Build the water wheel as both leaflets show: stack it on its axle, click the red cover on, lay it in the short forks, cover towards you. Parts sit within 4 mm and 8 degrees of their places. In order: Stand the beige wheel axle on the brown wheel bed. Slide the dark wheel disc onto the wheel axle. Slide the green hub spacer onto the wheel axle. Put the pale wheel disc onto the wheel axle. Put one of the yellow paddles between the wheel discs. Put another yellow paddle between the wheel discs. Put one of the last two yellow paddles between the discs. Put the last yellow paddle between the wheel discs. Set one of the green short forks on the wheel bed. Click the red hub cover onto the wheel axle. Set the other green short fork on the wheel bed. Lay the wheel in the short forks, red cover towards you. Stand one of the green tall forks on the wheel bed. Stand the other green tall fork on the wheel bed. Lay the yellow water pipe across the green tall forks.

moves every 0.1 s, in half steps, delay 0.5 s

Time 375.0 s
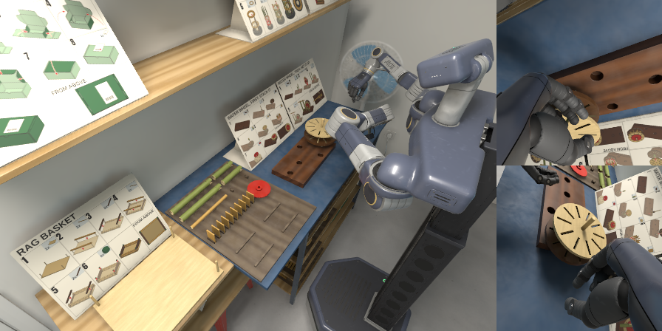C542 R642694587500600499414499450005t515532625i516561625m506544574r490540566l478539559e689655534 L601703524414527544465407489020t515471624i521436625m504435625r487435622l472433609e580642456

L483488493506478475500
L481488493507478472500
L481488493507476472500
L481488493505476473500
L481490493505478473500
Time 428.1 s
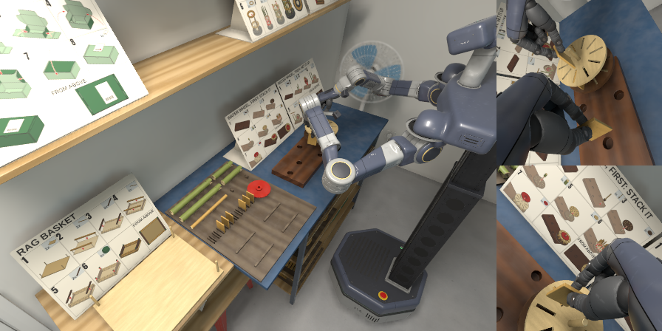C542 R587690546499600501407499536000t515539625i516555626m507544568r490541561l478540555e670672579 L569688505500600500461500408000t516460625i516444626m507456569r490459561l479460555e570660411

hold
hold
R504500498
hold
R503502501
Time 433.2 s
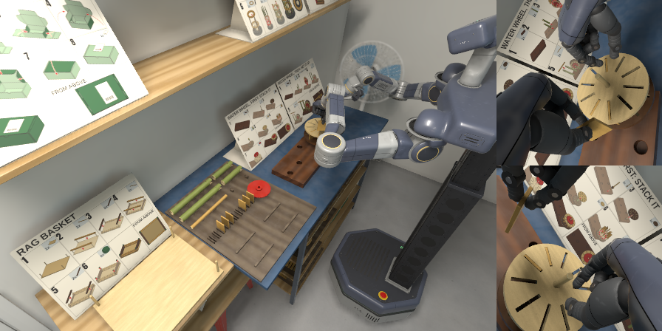C542 R604697562496600501401496512006t515532624i516562625m506544574r490540566l478539559e695681584 L587689535499600502508502400000t516460625i516444625m507456569r490459561l479460555e565651431

R558496552501464497500 L547504571504464500500
R558496552501464497500e525486501 L536518558503470501500
R557496550499466498500e523482502 L523550535502480499500
R555498547501468497500 L512558516502488499500
R548496541501470497500 L504544503
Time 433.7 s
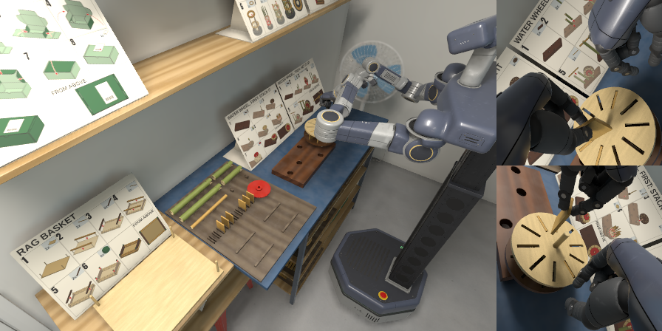C542 R620697577497600500402498479006t515532624i516562625m506544574r490540566l478539559e713683583 L599690556498600504541504409000t516460625i516444625m507456569r490459561l479460555e570646459

R538496533501476497500 L501524497
R526498521501484497500 L500508496
R515498508500492500500
R507498501
hold
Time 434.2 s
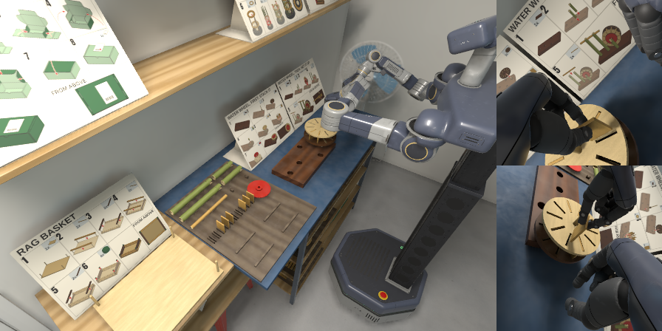C542 R636696592499600500414499449006t515532624i516562625m506544574r490540566l478539559e720680583 L606700568497600504559505419000t516460625i516444625m507456569r490459561l479460555e579648477

hold
R498498496
hold
Lt500495498
R498498496
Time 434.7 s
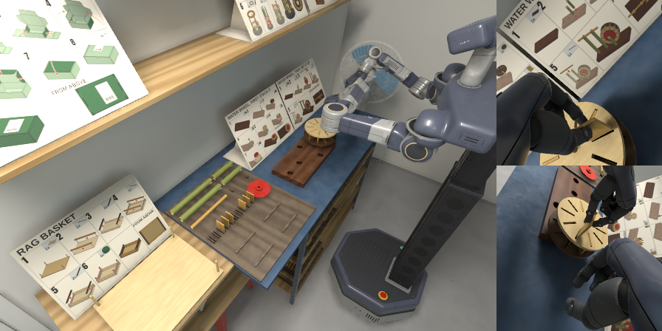C542 R641696596499600499420499440006t515532624i516562625m506544574r490540566l478539559e721678584 L606702568497600505559506419000t516460625i516444625m507456569r490459561l479460555e579650478

R497498495
hold
hold
hold
L499502498500502500500
L496504497500504500500
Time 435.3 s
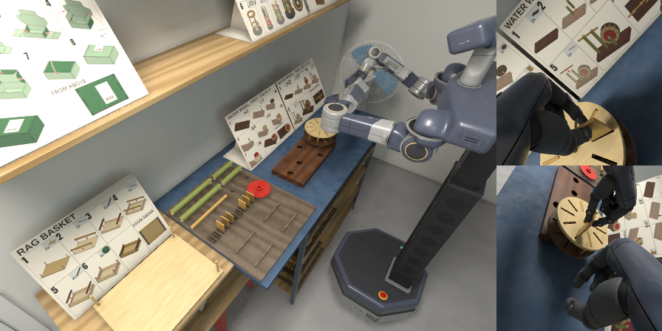C542 R641696596499600499420499440006t515532624i516562625m506544574r490540566l478539559e721678584 L606702568497600505559506419000t516460624i516444625m507456569r490459561l479460555e579650477

L496506497
L501508497
L501508497
L501504497
hold
L500500496
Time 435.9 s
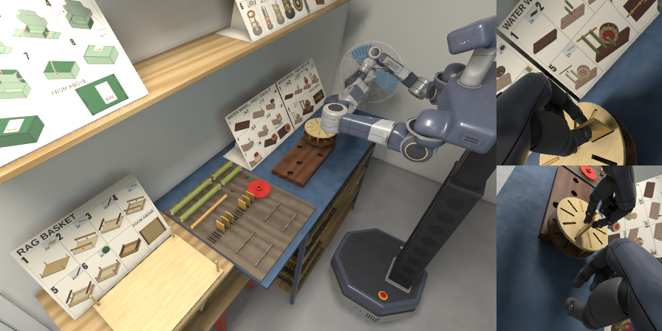C542 R640696596499600499420499440006t515532624i516562625m506544574r490540566l478539559e721678584 L606703568497600505558505418000t515460624i516444625m507456569r490459561l479460555e579650477

hold
hold
L501498497
hold
L501502497
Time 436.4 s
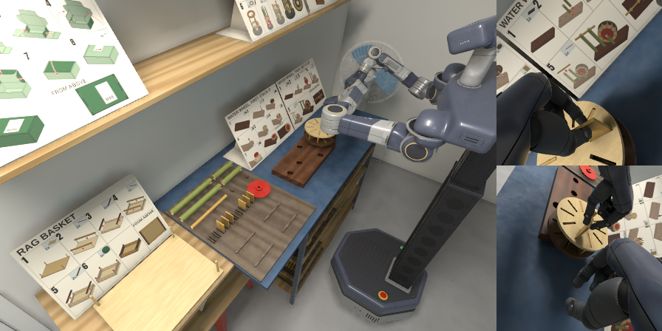C542 R640696596499600499420499440006t515532624i516562625m506544574r490540566l478539559e721678584 L606704568497600505557505418000t515460624i516444625m507456569r490459561l479460555e579651477

L501512497499502503500
L501522497
L501530497e504512505
L501530497e504512503
L501524497e504514503
L503516496e500506500
Le500502500
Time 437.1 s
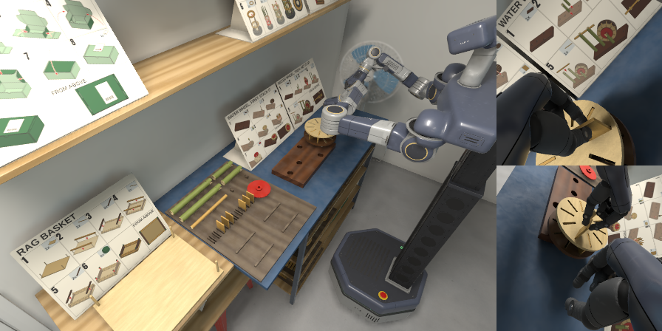C542 R640696596499600499420499440006t515532624i516562625m506544574r490540566l478539559e721678584 L606706568496600504557505418000t515460624i516444625m507456569r490459561l479460555e579652477

hold
hold
hold
hold
hold
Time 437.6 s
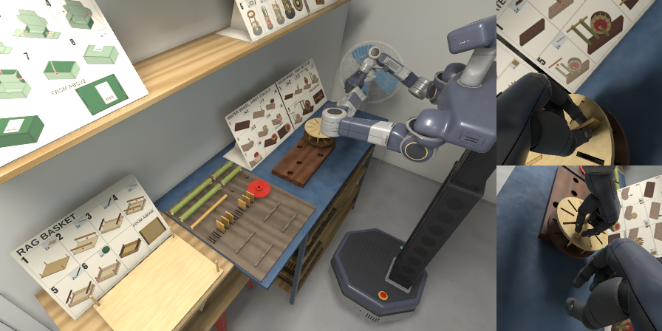C542 R640696596499600500420499440006t515532624i516562625m506544574r490540566l478539559e721678584 L606713568496600504557506418000t515460624i516444625m507456569r490459561l479460555e580655478

L502498499
hold
hold
hold
Lt500498499i500503499
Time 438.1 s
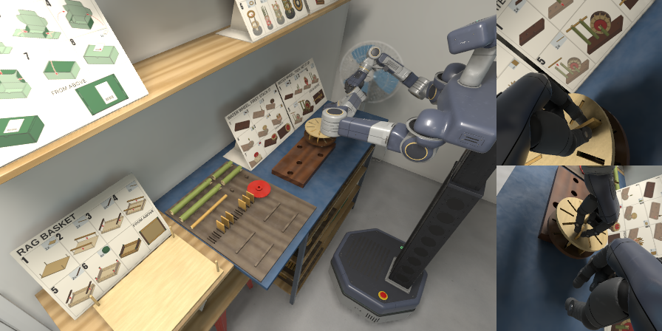C542 R640696596499600499420499440006t515532624i516562625m506544574r490540566l478539559e721678584 L606713568496600504557506418000t515460624i516444625m507456569r490459561l479460555e580655478

Lt499500500i500501500
L501492497t500501500i500498500
L501480497t500502500i500497500
L500458496t501504500i500496500
L497434495t500505500i499495500m500500501r500500501l500500501
L484432485500510500500i499497500m500500502r500500502l500500502e483466479
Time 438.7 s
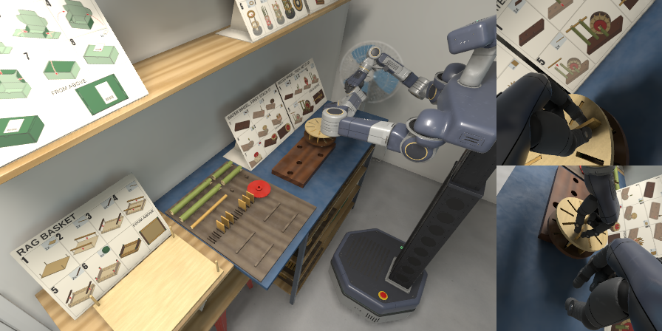C542 R640696596499600499420499440006t515532624i516562625m506544574r490540566l478539559e721678584 L606713568496600504557506418000t515461624i516444625m507456569r490459561l479460555e580655478

L462452472500524500500l500501503e465476450
R494500492502498499500 L448474461500532500500t500501500m500500502r500500502e458494431
R482500486 L442490457499534498500t500501500m500500502r500500502l500500502e459504424
R465498477500496500500 L440498458497536499500m500500502r500500502l500500502
R444500467500494500500e459488513 L443500459497536499500m500500502
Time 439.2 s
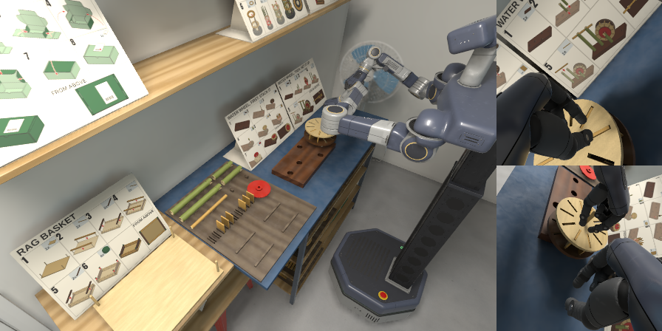C542 R640696596499600499420499440006t515532624i516562625m506544574r490540566l478539559e721678584 L606704568496600504557506418002t515465625i516440626m507456569r490459561l479460555e579651477

R427500457500492500500 L443500459499536498500r500501501
R417500451500492500500 L442500457500536500500m499500502r500501501l501500500
R412502446500490500500 L442500457498536501500
R412502445500490500500e423484506 L442498457498536501500m500500501e495518456
R411502447501490502500 L442500457498536501500e497520466
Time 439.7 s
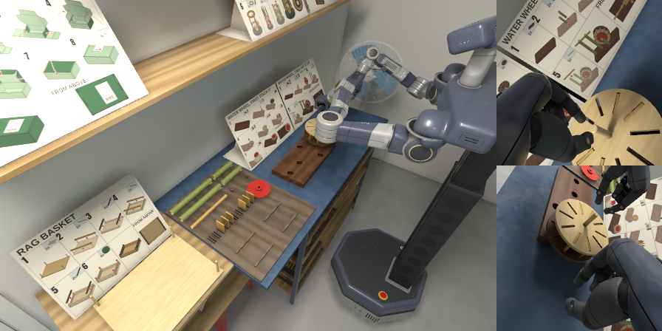C542 R636696593500600500421500439006t515532624i516562625m506544574r490540566l478539559e718678585 L592698559497600504531504405005t515467624i515439626m507456572r490459564l478461559e570649459

R413500448501490502500 L442500457498536501500e500522476
R413502448501492502500 L444500458498536501500
R412502449501492502500 L444498458498536501500
R413500448500490500500 L444498458497536499500
R413500448500490500500 L443500459497536499500
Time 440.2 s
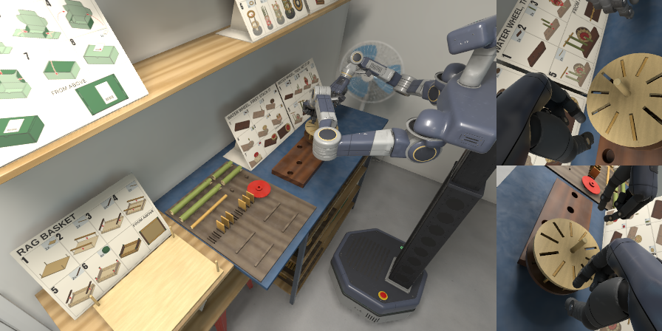C542 R613697580501600499427500432006t515532624i516562625m506544574r490540566l478539559e699674587 L576698547499600503497503400005t515468624i515439626m506456574r490460566l479461560e566654442

R417502451501490502500e417472464 L446500461498534501500
R423502455501492502500 L452500463498532501500
R440500462501494502500 L462498472498526501500
R461498474501496502500 L476498483499516503500
R482498486501498502500 L490498489499508503500
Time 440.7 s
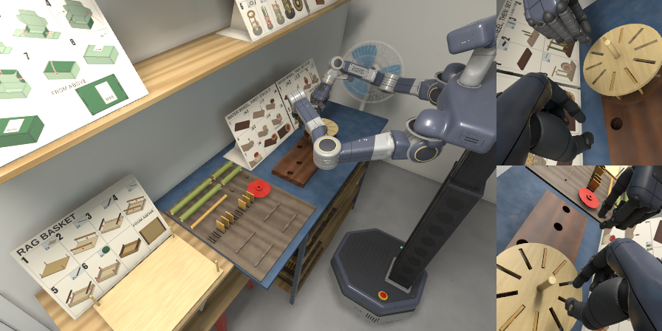C542 R588698566501600499434500425006t515532624i516562625m506544574r490540566l478539559e675669583 L560698536500600502463502407005t515468624i515439625m506456574r490460566l479461560e566659438

L500498496
R503498501
hold
L502498499500500500500
hold
